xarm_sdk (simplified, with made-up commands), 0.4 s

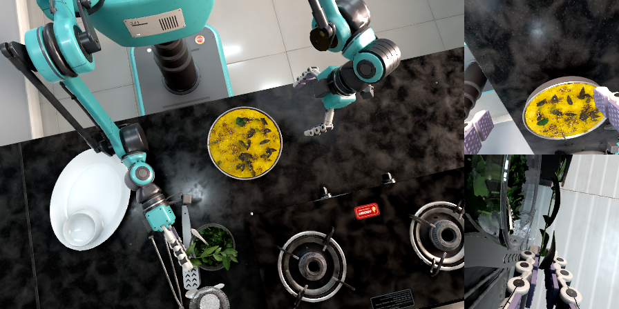R 824 -37 938, 95 29 -10, 11 -1 99, 8. L 512 338 1022, -1 -37 -93, 100 -3 0, 116. Camera 738 112 1863, -18 3 -98, 22 98 -1
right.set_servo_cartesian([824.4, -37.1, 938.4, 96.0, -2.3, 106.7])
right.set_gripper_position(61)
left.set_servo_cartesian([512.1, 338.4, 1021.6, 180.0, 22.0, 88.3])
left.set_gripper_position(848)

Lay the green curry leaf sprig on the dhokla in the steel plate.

right.set_servo_cartesian([823.4, -35.9, 945.3, 96.0, -2.3, 107.2])
right.set_gripper_position(62)
left.set_servo_cartesian([512.4, 338.4, 1021.5, 180.0, 22.0, 88.3])
left.set_gripper_position(850)
